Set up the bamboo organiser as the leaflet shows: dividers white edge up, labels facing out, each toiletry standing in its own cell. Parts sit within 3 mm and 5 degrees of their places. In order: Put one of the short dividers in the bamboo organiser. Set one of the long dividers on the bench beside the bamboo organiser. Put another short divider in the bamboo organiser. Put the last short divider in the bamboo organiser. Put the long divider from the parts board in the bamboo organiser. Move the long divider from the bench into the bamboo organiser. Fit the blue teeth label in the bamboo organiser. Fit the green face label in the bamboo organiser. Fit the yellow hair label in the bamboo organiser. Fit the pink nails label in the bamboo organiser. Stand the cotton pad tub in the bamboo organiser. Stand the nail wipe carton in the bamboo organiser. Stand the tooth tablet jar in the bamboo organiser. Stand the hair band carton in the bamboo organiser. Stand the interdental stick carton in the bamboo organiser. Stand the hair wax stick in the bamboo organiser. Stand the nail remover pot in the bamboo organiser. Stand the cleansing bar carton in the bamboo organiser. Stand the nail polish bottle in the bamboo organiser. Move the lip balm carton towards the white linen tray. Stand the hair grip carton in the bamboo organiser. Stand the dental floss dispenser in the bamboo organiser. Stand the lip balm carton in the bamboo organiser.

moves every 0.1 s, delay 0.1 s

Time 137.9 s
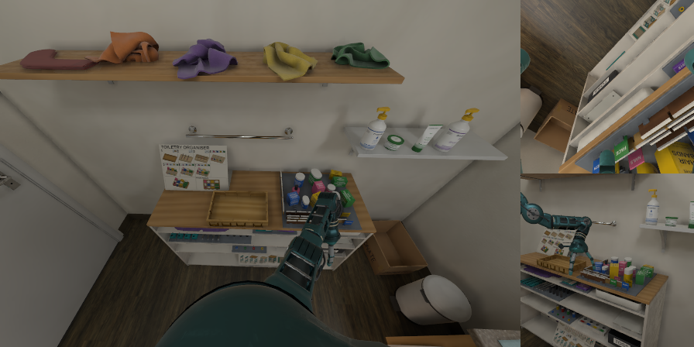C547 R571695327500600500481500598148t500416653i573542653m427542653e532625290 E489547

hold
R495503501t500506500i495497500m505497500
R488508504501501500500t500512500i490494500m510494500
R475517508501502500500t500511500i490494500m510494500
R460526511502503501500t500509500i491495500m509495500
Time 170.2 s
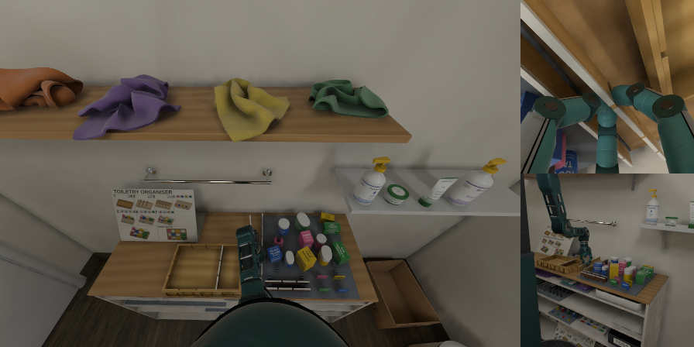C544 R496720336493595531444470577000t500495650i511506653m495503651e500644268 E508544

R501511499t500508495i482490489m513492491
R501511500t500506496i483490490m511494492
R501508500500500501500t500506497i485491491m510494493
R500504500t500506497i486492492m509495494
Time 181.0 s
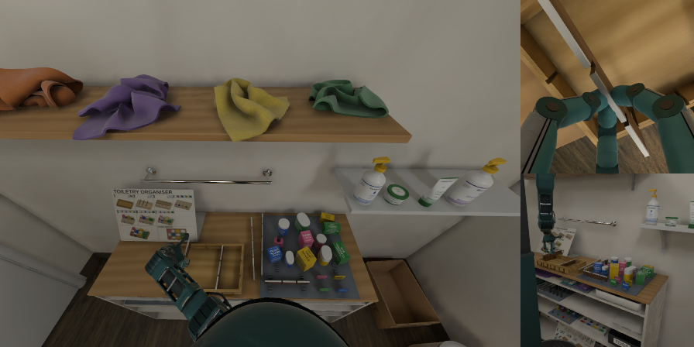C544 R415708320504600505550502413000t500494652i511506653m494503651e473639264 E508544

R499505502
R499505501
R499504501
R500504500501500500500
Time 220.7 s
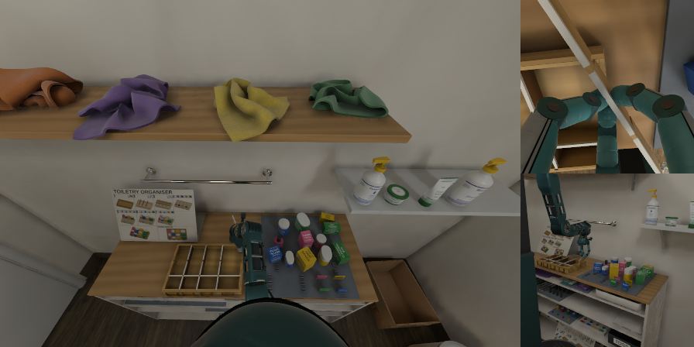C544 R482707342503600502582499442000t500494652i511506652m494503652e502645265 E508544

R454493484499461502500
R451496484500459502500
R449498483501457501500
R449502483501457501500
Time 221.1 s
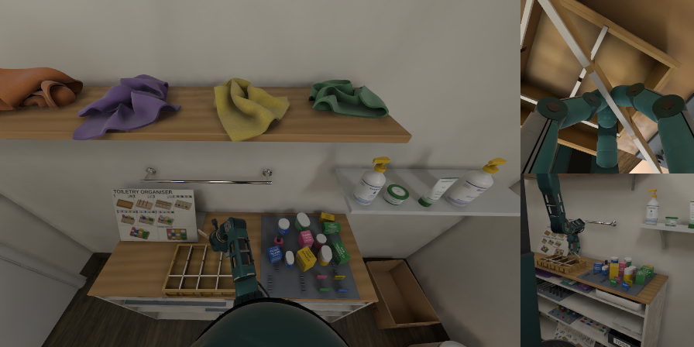C544 R460704334499600504600501505000t500494652i511506652m494503652e497644269 E508544

R454507484501461501500
R471511490500476501500
R489512496500491501500
R498508499500498501500
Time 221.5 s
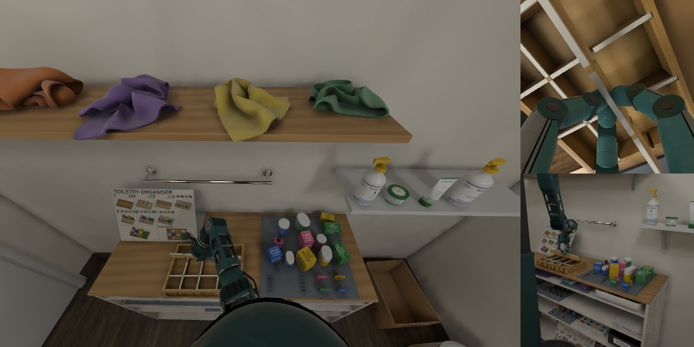C544 R444707329497600505587500549000t500494652i511506652m494503652e489640275 E508544

hold
hold
R501503500501500500500
R500505499502499500500
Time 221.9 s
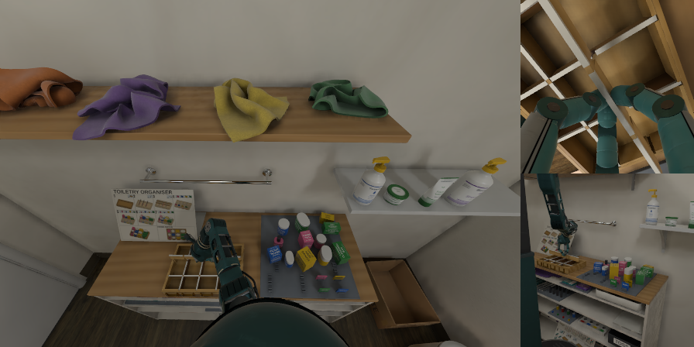C544 R443709329496600505586501550000t500494652i511506652m494503652e488640276 E508544

R500505499
R500504500
R500504500
R500503500
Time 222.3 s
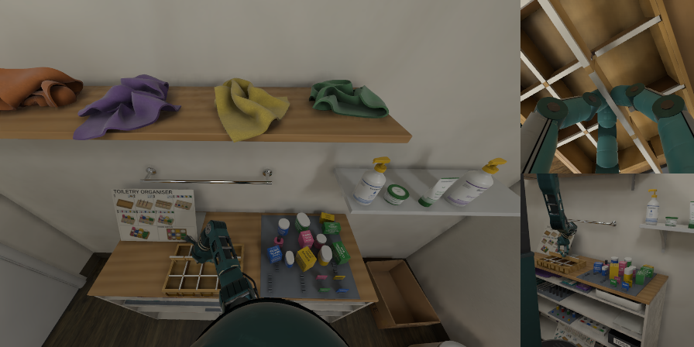C544 R444711329496600506586500551000t500494652i511506652m494503652e489640275 E508544

R500502501
hold
R500501501
hold
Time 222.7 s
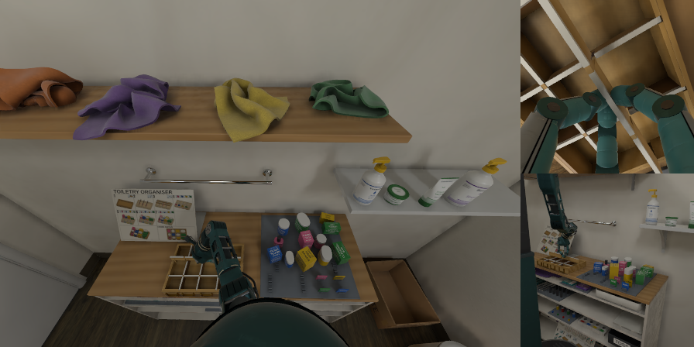C544 R444712329496600506586500551000t500494652i511506652m494503652e489640276 E508544

hold
R500501499
R500501498
R500501498
R500501499
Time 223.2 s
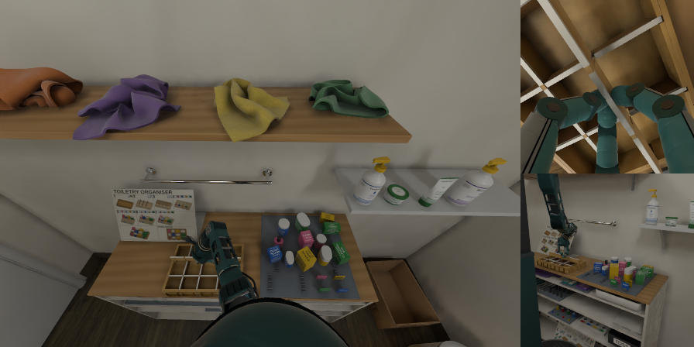C544 R444712329496600506586500551000t500494652i511506652m494503652e488640276 E508544

R501501500
R501501501
R502502501
R501501500500500501500
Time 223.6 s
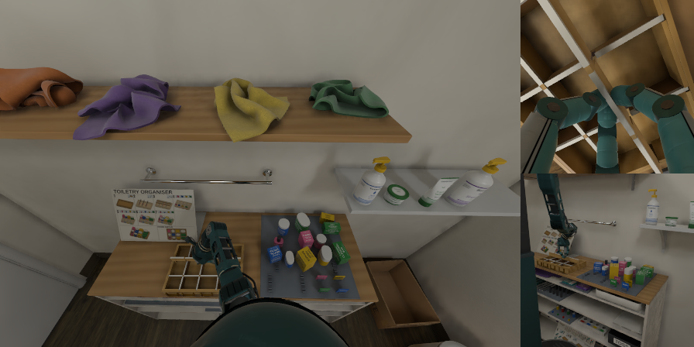C544 R444713329496600506586500551000t500494652i511506652m494503652e488640276 E508544

R501500500
hold
R500500500
hold
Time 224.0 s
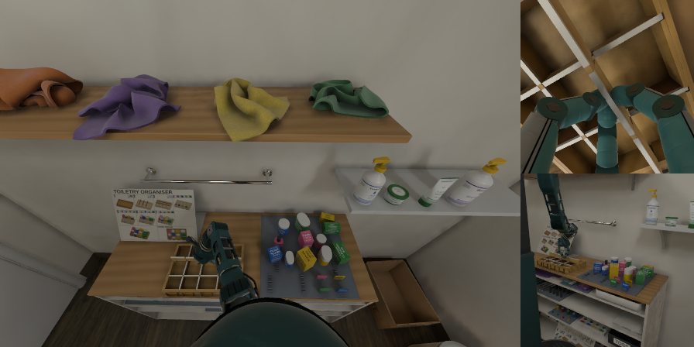C544 R444713329495600506586501551000t500494652i511506652m494503652e489640276 E508544

R500501500
R500501500500500499500
R500501500
R500501501
R501501501500501500500
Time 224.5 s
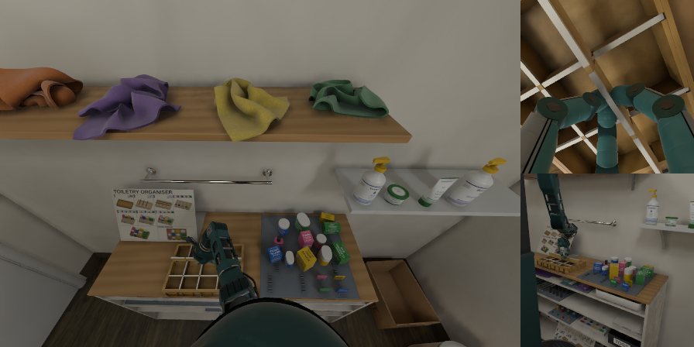C544 R444714329496600506586500551000t500494652i511506652m494503652e489640276 E508544

R501501500
hold
R500501499500499500500
R500502499
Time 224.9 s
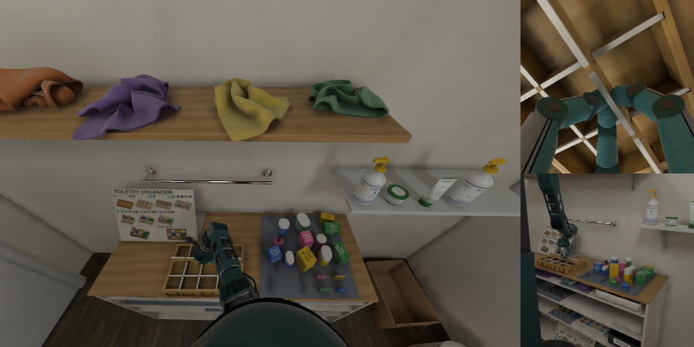C544 R444714329496600506586500550000t500494652i511506652m494503652e489639276 E508544

hold
R500501500
R500501500
R500503500500500499500
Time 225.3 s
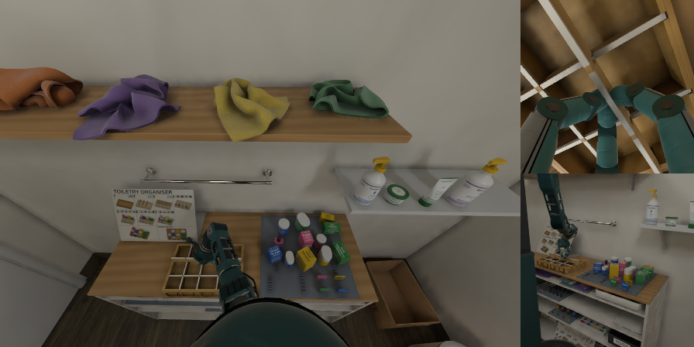C544 R444715329496600506586500551000t500494652i511506652m494503652e488639276 E508544

R499504500
R499505500500500498500
R499504500
R500503501
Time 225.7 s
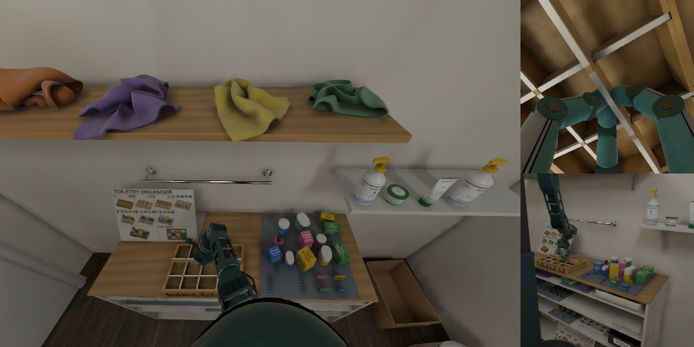C544 R444716329497600506586499551000t500494652i511506652m494503652e488639277 E508544

R501502501
R500501500
R499501500
R499501499
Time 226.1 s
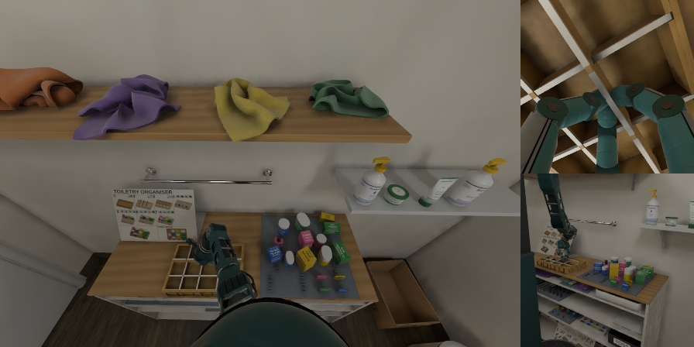C544 R444718329499600506586498551000t500494652i511506652m494503652e487638278 E508544

R499501499
R500501499
R501501499
R501502500
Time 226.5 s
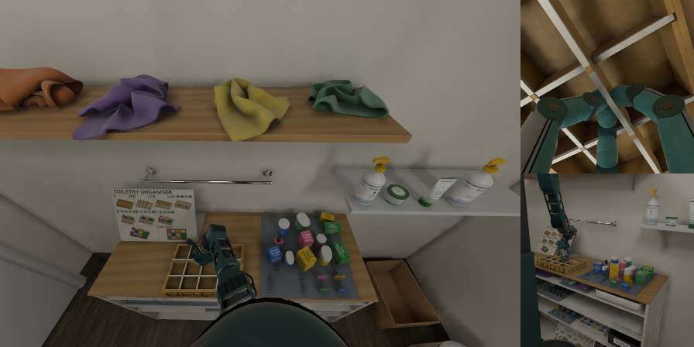C544 R444718329499600506586498551000t500494652i511506652m494503652e487638278 E508544

R500503500
hold
hold
hold
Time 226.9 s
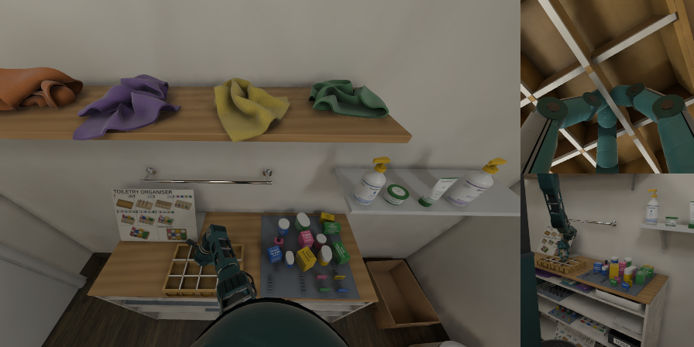C544 R444719329498600506586498551000t500494652i511506652m494503652e487638278 E508544

hold
R500503500
R501506500
R501507500
